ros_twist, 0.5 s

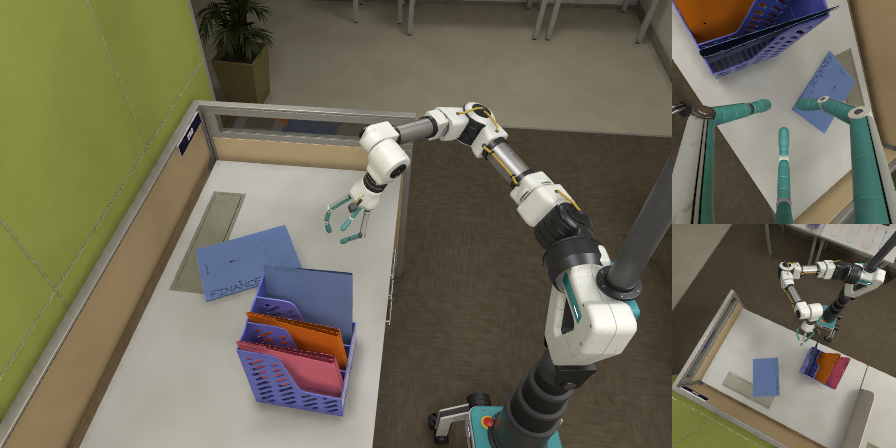R 592 -294 391, 45 1 -89, 45 -87 22, 40, tips 0 -26 200, 23 13 200, -23 13 199. Base. Camera 528 638 1452, 5 -67 -74, -100 -3 -4

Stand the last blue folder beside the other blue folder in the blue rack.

twist: {linear: {x: 0.076, y: -0.184, z: -0.202}, angular: {x: -0.28, y: 0.07, z: 0.40}}
gripper: {position: 0.040}
thumb: {thumb_x: 0.000, thumb_y: 0.000, thumb_z: 0.000}
index: {index_x: 0.000, index_y: 0.000, index_z: 0.000}
middle: {middle_x: 0.000, middle_y: 0.000, middle_z: 0.000}
cmd_vel: {linear: {x: 0.000, y: 0.000}, angular: {z: 0.000}}
